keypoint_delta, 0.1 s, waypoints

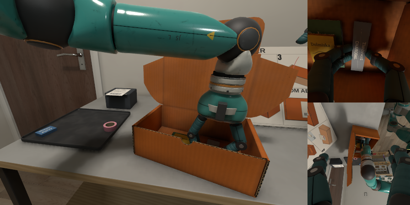R 332 -43 259, -49 87 8, -16 -1 -99, 126, tips 0 -75 146, 12 74 147, -12 74 147. L 133 209 255, -3 100 2, 90 4 -44, 25, tips 0 22 144, 12 -20 146, -12 -21 146. Base. Head 10 19. Camera 228, 0 32 95, 100 0 0

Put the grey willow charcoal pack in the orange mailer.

R500500499502500502499501502t500500500i500500500m500500500 L499500501488500504514501491t500499500i500501500m500501500 B500500500 E499499
